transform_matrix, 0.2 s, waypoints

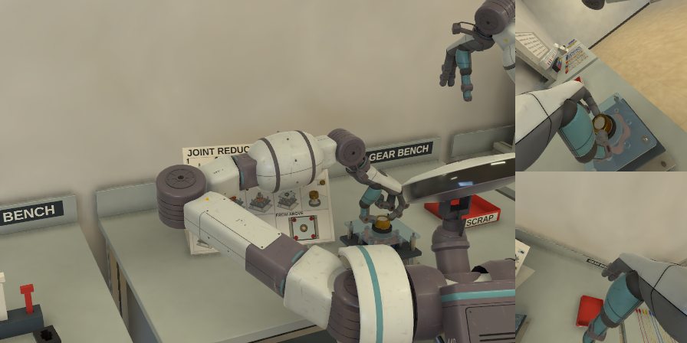R 720 -220 459, 0 0 -100, 100 0 0, 119, tips 21 -13 152, 30 130 154, 6 130 155. L 596 -2 127, 1 -1 -100, -21 98 -1, 21, tips 24 -30 133, 25 -85 135, 9 -56 79. Base. Camera -960 575 959, 91 -14 -39, -14 -99 2
right matrix: 0.000 1.000 0.003 0.720 1.000 0.000 -0.002 -0.220 -0.002 0.003 -1.000 0.459; gripper: 0.119; thumb: 0.021 -0.013 0.152; index: 0.030 0.130 0.154; middle: 0.006 0.130 0.155
left matrix: -0.977 -0.214 0.007 0.596 -0.214 0.977 -0.014 -0.002 -0.004 -0.015 -1.000 0.127; gripper: 0.021; thumb: 0.024 -0.030 0.133; index: 0.025 -0.085 0.135; middle: 0.009 -0.056 0.079
base: 0.000 0.000 0.000

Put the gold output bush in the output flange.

right matrix: 0.000 1.000 0.004 0.720 1.000 0.000 -0.001 -0.221 -0.001 0.004 -1.000 0.459
left matrix: -0.931 -0.364 0.009 0.594 -0.365 0.931 -0.012 -0.002 -0.004 -0.015 -1.000 0.125; gripper: 0.005; thumb: 0.025 -0.035 0.131; index: 0.026 -0.079 0.133; middle: 0.009 -0.055 0.080
